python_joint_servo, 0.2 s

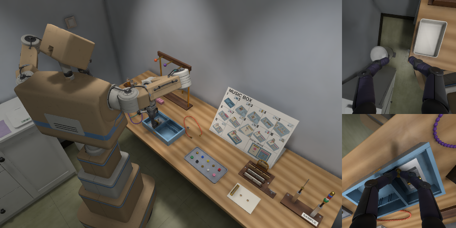R joints 91 42 -117 133 -70 -18 150, 251 -269 47, 0 0 -100, 88 47 1, 4, tips 0 -11 146, 0 9 146. L joints 113 38 -123 102 -60 -4 -135, 480 304 152, 32 1 -95, -27 -96 -10, 44, tips 0 30 146, 0 -30 146. Torso joints 521. Base. Camera -650 -705 1069, 69 24 -69, 29 -96 -4
right.servo_j([1.596, 0.741, -2.038, 2.330, -1.214, -0.313, 2.615])
right.gripper.move(0.004)
right.move_thumb(0.000, -0.011, 0.146)
right.move_index(0.000, 0.009, 0.146)
left.servo_j([1.968, 0.663, -2.144, 1.773, -1.042, -0.069, -2.358])
left.gripper.move(0.044)
left.move_thumb(0.000, 0.030, 0.146)
left.move_index(0.000, -0.030, 0.146)
torso.move(0.521)
base.move(0.000, 0.000, 0.000)

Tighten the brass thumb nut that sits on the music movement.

right.servo_j([1.609, 0.753, -2.030, 2.337, -1.224, -0.296, 2.665])
right.move_thumb(0.000, -0.011, 0.147)
right.move_index(0.000, 0.010, 0.148)
left.servo_j([1.969, 0.662, -2.144, 1.772, -1.042, -0.067, -2.358])
left.gripper.move(0.043)
